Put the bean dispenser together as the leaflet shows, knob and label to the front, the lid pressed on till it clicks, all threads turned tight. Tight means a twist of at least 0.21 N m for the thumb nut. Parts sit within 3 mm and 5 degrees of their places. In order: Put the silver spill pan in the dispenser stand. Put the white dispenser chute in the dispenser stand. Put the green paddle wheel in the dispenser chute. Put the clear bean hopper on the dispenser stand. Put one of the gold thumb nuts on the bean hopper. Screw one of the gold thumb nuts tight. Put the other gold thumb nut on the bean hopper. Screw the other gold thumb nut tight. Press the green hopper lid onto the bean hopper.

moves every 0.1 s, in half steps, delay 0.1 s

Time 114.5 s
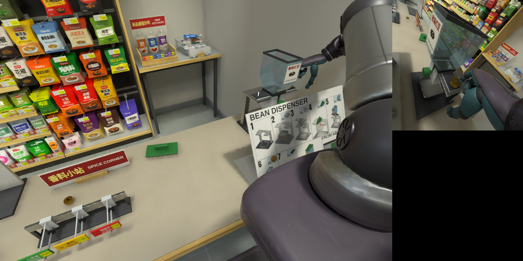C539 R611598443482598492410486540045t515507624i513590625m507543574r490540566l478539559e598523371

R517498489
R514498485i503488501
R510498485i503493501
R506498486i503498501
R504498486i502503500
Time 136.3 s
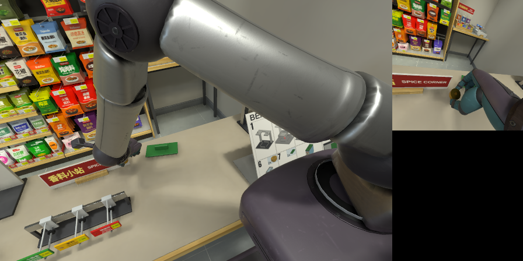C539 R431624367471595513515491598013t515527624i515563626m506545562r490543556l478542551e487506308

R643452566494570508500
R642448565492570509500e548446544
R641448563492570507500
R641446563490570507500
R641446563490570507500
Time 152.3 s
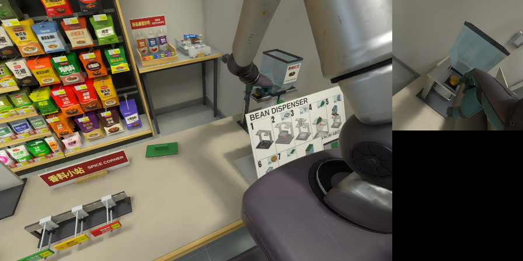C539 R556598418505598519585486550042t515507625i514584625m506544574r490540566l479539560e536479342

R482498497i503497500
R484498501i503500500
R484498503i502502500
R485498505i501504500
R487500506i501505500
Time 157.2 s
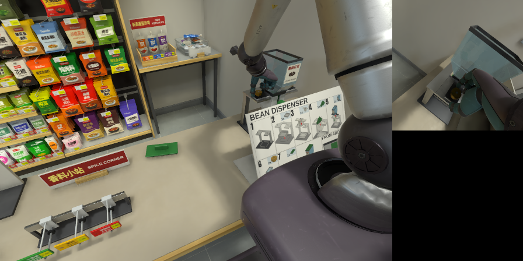C539 R562597427497599514585495553025t515519624i515575626m506544574r490540566l479539559e545479346

hold
R502498499t500504500i500494500
R502498499501500502500
Rt500504500i500494499
Rt500504500i500494499
Ri500497500
Rt500503500i500501500
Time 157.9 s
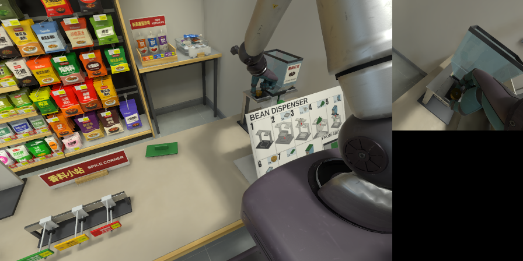C539 R562597427496599514585496553017t515524624i515569625m506544574r490540566l479539559e545479346

R501498498t500504500i500501500
R501498498500502500500
R502498499500514500500t500504500
R502498499500530500500t500504499i501494499
R500500500500542500500t501515495i502483495m500500498r500500498l500500498
R499500498500548500500t502517495i503482495m500500497r500500497l501500497
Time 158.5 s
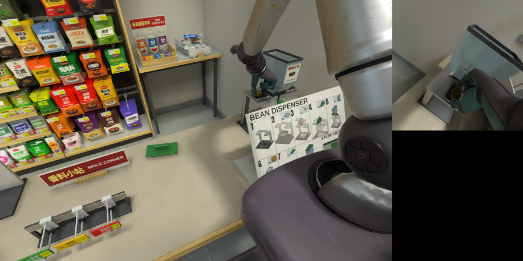C539 R562596427497599515588496547014t515528624i515569625m506544574r490540566l479539559e545479347

R499500498500548500500t502517495i502484495m500500497
R499498498500548500500t504518495i502483496m500500497r500500497l501501497e483524522
R499498498500548500500i501483495m500500497r500500497
R501498496500550500500t507521493i502480493m500500497l500500498
R501500496498550501500t508524491i503477491m500500497r500500497l500500498
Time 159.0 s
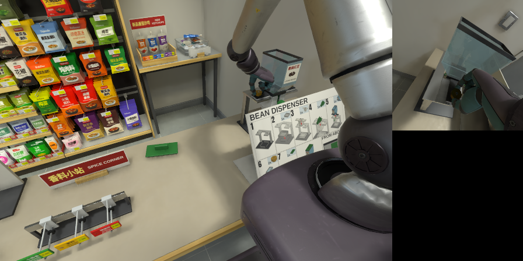C539 R562596427502599515599496515010t511530624i516566625m506544569r490540562l479540555e542484351

R499498496498548501500t509527490i504474490m500500497l500500498
R499498496498534501500t510530488i504472489m500500497r500501497l500501498
Ri502472488m500500497l500501498
hold
Rt511530488m500501498r499501499l500501499
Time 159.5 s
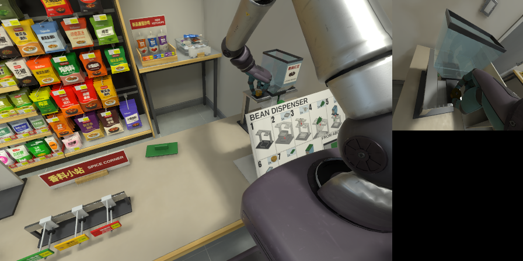C539 R562596427506599513599496487010t511530623i515566625m507544565r491541558l479541552e541488355

hold
hold
Rr500501499
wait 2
R501498498502510499500t512530487r500501499
R501498498502520499500
R499498498500528500500
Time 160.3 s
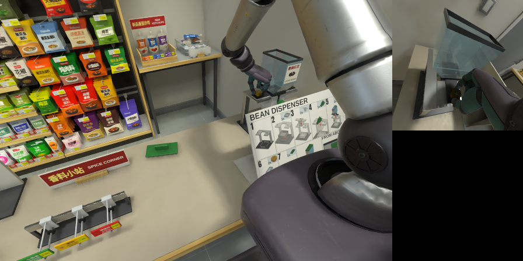C539 R562596427506599513599496484010t512530623i517566625m506545563r490542556l478542551e541488356

R499498498500530500500
hold
hold
R501498496500506500500
Rt513530487
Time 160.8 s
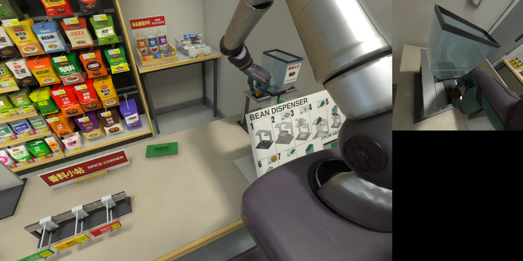C539 R562596427508599512595496470010t512531623i517566625m506545563r490543556l478542551e541491358

hold
hold
hold
R501498498500508500500t514530487e509506510
R501498498500516500500e515512514
R499498498500522500500
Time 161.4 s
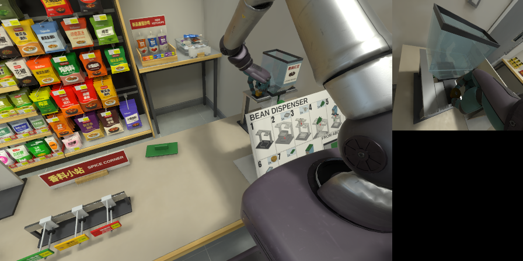C539 R562596427509599512595496469010t513530624i517566625m506545563r490543556l478542551e541492358

R499498498500524500500e516518520
R499498498500520500500
Rt515530487
hold
hold
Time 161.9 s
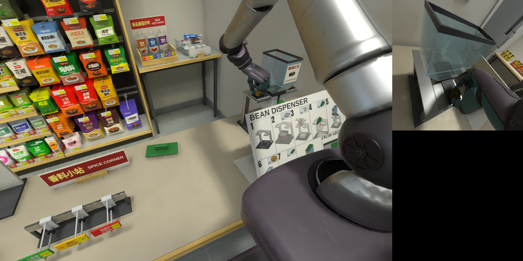C539 R562596427510599511590495457010t513530624i517566625m506545563r490543556l478542551e544494361

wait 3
Rt509516495i501485495
Rt500499500i500499500
Rt500498500i500502500
Rt501496500i500504500
Rt501490500i499508500m500499503r500499502l500499501
Rt502490500i499509500m500499506r500497503l500499504
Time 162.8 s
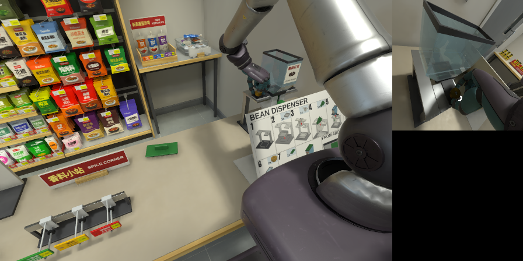C539 R562596427510599510590495456015t513527624i517570625m506545563r490543556l478542551e544494362

Rt501493501i498504500r500498506l500499503
Rt501498501i499499500m500500506r500499504l501499505
Rm500500506l500500503
Rr500500502l500500503
Rr500500502l500500502
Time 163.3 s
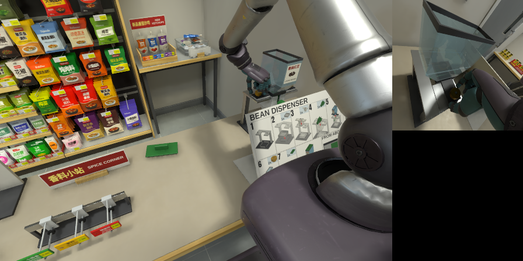C539 R562596427510599510590495456025t514519625i516574625m506544572r490540562l478540557e544494362

Rr500500502
Rr500500502
Rr500500502l500500501
Rr500500502
hold
Rl501499501
hold
R502496499
R501480498
R501460496
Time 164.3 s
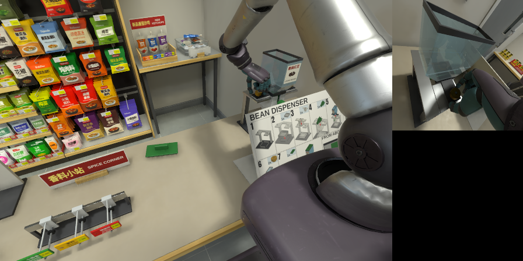C539 R562596427510599510590495456025t514519625i516574625m506544574r490540566l479539560e544494362

R496434493500498500500
R493420490500496500500
R485434490502492501500
R481460487504488501500
R482486489504488501500
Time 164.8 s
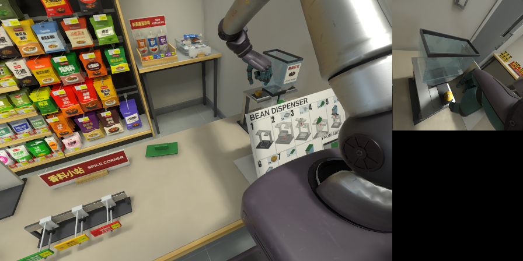C539 R560584425510599511591496458025t514519625i516574625m506544574r490540566l479539560e546488357

R485496492504490501500
R493500496
hold
hold
hold
hold
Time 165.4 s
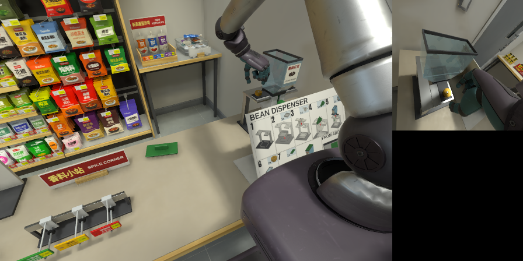C539 R557583425508599514593497463025t514519625i516574625m506544574r490540566l479539560e545485354

Rt500497501i500505501m499500505
Rt500487501i502515502m499501521
Rt500477500i504522501m498522542
Rt501474498i505522499m498555545
Rt501480497i506517497m501554530
Rm502542509
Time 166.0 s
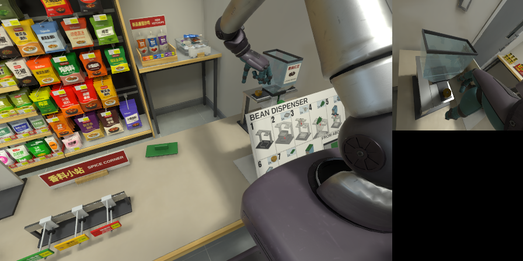C539 R557583425509599514593497463078t515494625i520599626m504577623r490540566l479539560e545485354

Rm502519500
Ri501502499
hold
R499500496500498500500t500510501i501495501m500494500
R489506491502490499500t500516501i501489500m500488500
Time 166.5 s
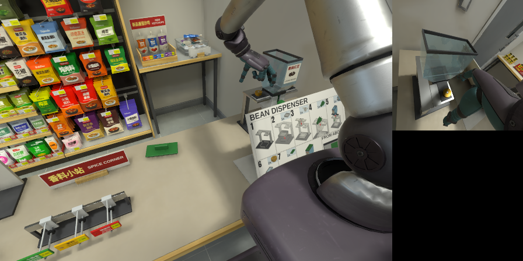C539 R557583425509599514593497463096t515488623i523602625m506606625r490540566l479539560e545485354

R473514485504478501500t500515501
R451526477509462502500t500512500m500489500
R430534466513446502500t500514500i500492499m500488500e469474459
R412544461515434502500t500514500i500488500m500488500
R398548457516428499500t500513500i500488500m500488500
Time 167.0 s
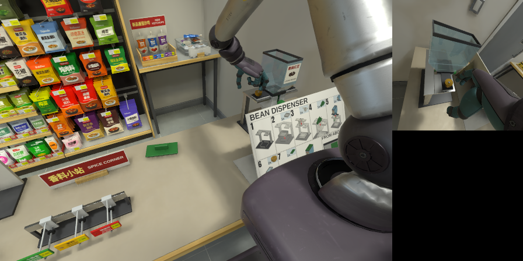C539 R549588421504598521599499485062t515511624i524588625m506588626r490540566l479539560e543482350

R389554457515424500500t500510500i500488500m500488500
R383554457514422498500t500508500i500488500m500488500
R375556460512420497500t500500499i500498500m500498500
R370558461511422495500t501511497i499494499m500494498r500500498l500500498
R365558467508422491500t500501500i500498500m500498500r499500500l500500499e421530479
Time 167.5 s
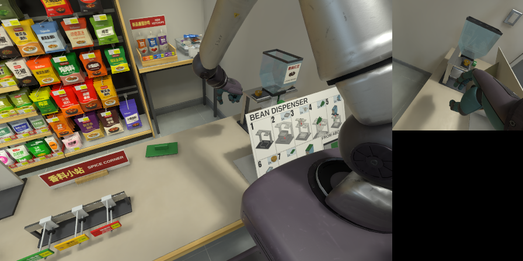C539 R524599414492595529592496539036t515523624i524573625m506574626r490540566l479539560e532480342

R363556467507424490500t501513498i499491499m500491498r500500499l500500498
R361554468505424488500t499497502i500498501m500498501r500500501l500500501
R359550468505424488500t500506499i500496499m500496499r500501500l501500500
R359546467503424489500t499494501i500501500m500501501r500500501l500500501
R358542465501426489500i500501500
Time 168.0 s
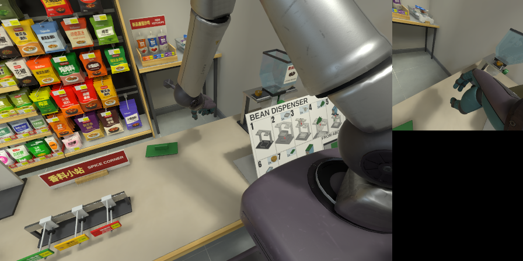C539 R495610408484595526558487581022t516530624i523566625m506567625r490540565l479539559e517487338

R356536463499426490500
R358534463499426490500
R366534464497430490500
R380538469497438490500
R410542478498454492500
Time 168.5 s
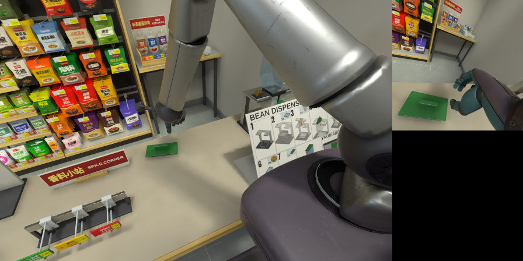C539 R465619400481597516509486599027t515526624i523568625m506568625r490540566l478539559e507495337

R444546487499472496500
R474538495
R489528499
hold
R500506500
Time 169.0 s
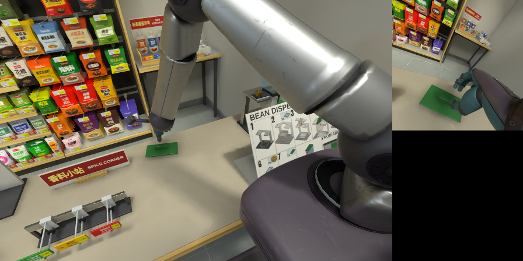C539 R455627398481598512492487599027t515525624i523568625m506568625r490540566l478539559e503502339

R502502499500500500500
hold
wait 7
R504496499
hold
hold
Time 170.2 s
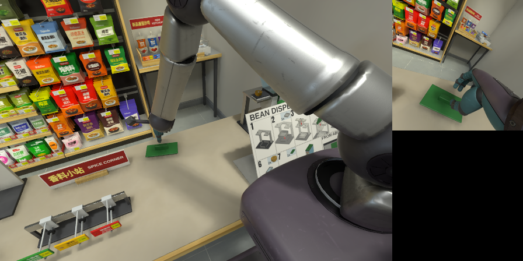C539 R455627398481598512492487599027t515525624i523568625m506568625r490540566l478539559e502503339

hold
R502518501
R501536502
R499550502
R499552502
R499550502
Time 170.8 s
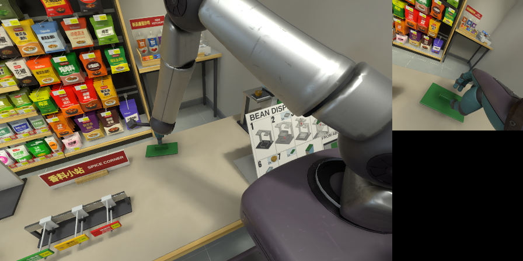C539 R455632398482598512492487599027t515525624i523568625m506568625r490540566l478539559e501507341

R499546502
R498538501
R500526500
R502514499
hold
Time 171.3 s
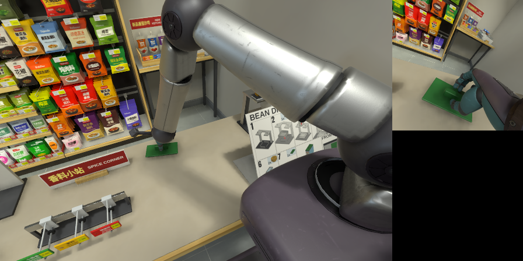C539 R454641399482598512492487599027t515525624i523568625m506568625r490540566l478539559e499515343

hold
hold
Rt500504500i500495500m500495500
hold
Rt500504500i500495500m500495500
Rt500503500i500495500m500495500
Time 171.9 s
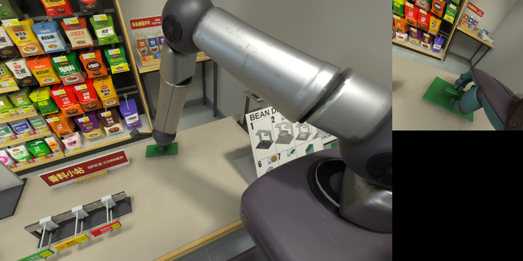C539 R454642399482598512492487599022t515528624i523565625m506564625r490540566l478539559e498516344

Rt500503500i500495500m500495500
Rt500503500i500495500m500495500
Rt500503500i500495500m500495500
Rt500499500i500495500m500497500
Rt500505499i500497499m500497499
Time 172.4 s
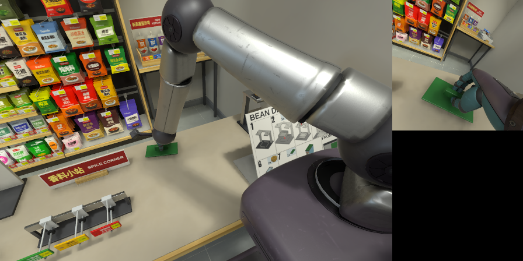C539 R454642399481598512492487599012t515531624i524558626m506558626r490540566l478539559e498516344

Rt502518494i498493497m500493496r500501498l501500498
Rt503530488i497488494m499488493r500500497
Rt504532486i497486494m499486492l501500497
R502498499i498485493m499485492r500500497
Rr500500497l501500498
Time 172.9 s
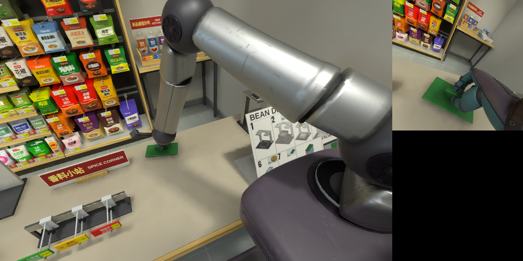C539 R454642399482598512492487599008t515533624i523557625m506556625r490540563l479539557e498516344

Rt503530487r500500497l500500498
Ri496485494r500500497l500500498
hold
Rr500501497l500501498
hold
Rl501499501
hold
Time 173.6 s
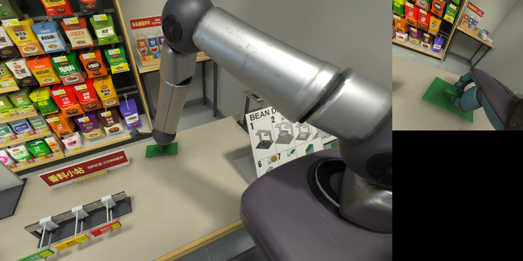C539 R454642399481598512492487599008t515533624i523556625m507556625r490541558l479540553e498516344

hold
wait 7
R506478498
R510456499
R522434504502502499500
R538420508502506499500
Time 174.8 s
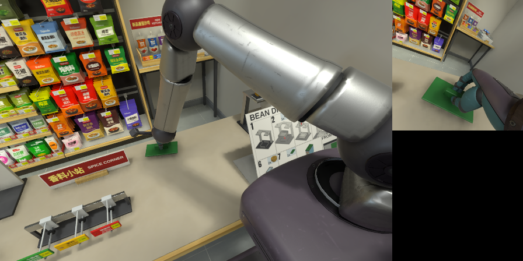C539 R455640399481598512492487599008t515533624i523556625m507556625r491541558l479538554e499513343

R565410516504510501500
R588402522504514501500
R606396527506516500500
R615394529506518500500
R617394530506518500500
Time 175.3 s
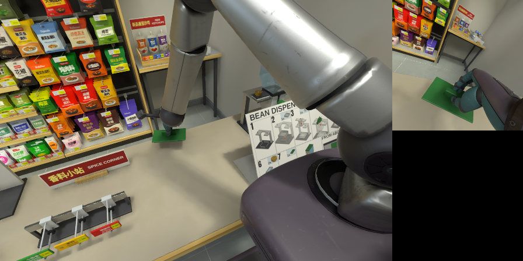C539 R467622403482597516499484599008t515533624i523556625m507556625r491541558l479538554e508497340

R620394531506518500500
R617394530506518500500
R618394532508518500500
R617394530506520500500
R619394530506524500500
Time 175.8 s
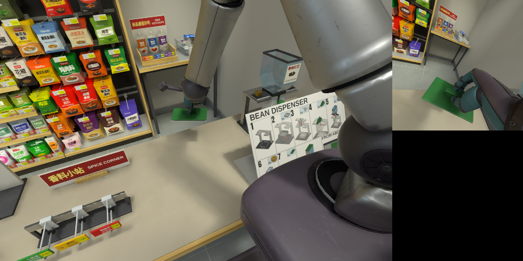C539 R491600409484596523511479597008t515533624i523556625m507556625r491541558l479538554e523480334

R619394530504528501500
R619396530505532503500
R619396528504538505500
R621398527502546506500
R622398526498552509500
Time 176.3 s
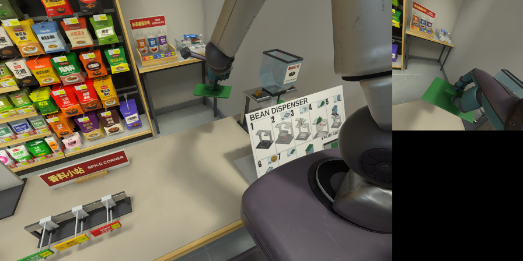C539 R515578416488595529531476592008t515533624i523556625m507556625r491541558l479538554e536468323

R622400526497558511500
R624400526497562511500
R624402524495566512500
R626406525495566510500
R629416529493562510500
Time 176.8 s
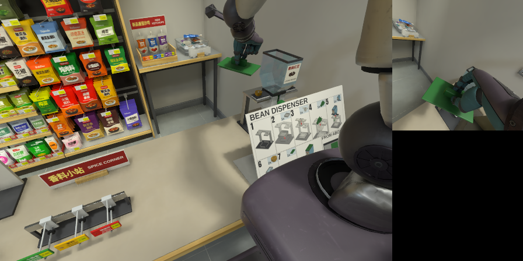C539 R541557422494595532567480572008t515533624i523556625m507556625r491541558l479538554e548463315

R635436535492554507500
R640454544488546503500
R639476549487536498500
R631492547486528496500
R602514535490518495500e499524559
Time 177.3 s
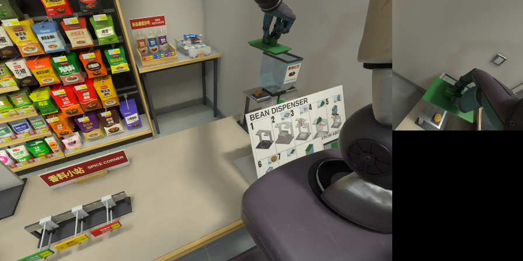C539 R568545430501596526589487543008t515533624i523556625m507556625r491541558l479538554e552464321

R569528523493510498500e495520547
R536532510498506499500
R518526503
R506516500
hold
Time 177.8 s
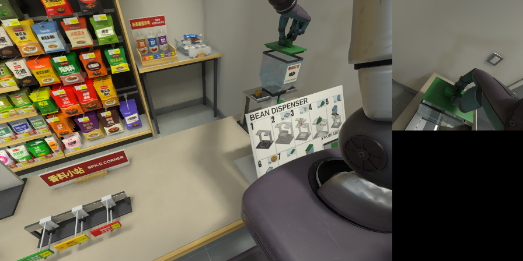C539 R583549435505598521593487535008t515533624i523556625m507556625r491541558l479538554e551467330

hold
hold
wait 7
R499498496
hold
hold
